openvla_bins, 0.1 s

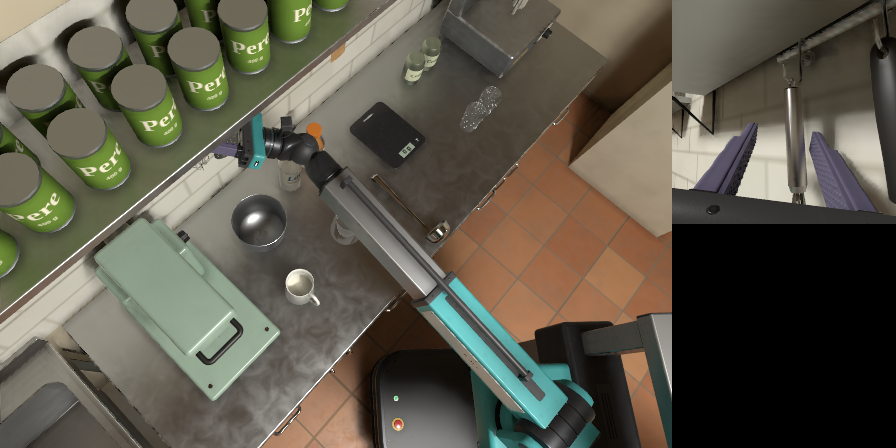R -313 -201 976, -88 -10 -46, -14 -87 48, 61. Camera 1408, 9 -34 -94

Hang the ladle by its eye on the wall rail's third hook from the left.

128 128 128 128 128 128 122
